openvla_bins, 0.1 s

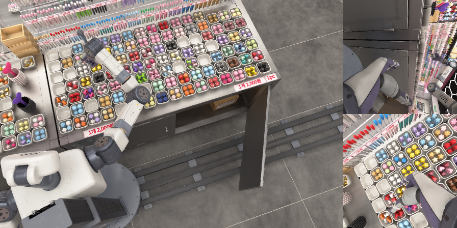R -492 -273 1396, -75 48 45, 32 -34 89, 51, tips 15 1 125, 15 91 127, 6 43 75, -10 40 66, -21 39 60. L -502 328 1396, 65 -75 -14, 41 50 -76, 96, tips 15 12 123, 21 -106 124, 4 -106 125, -13 -107 122, -28 -104 102. Base. Camera 1992, 0 -33 -94

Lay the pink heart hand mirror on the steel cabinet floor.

110 129 126 137 126 133 127 128 128 128 128 126 128 128 128 128 128 128 128 128 128 128 128 128 128 128 128 128 255 128 128 128 128 128 128 128 128 128 128 128 128 128 128 128 128 128 128
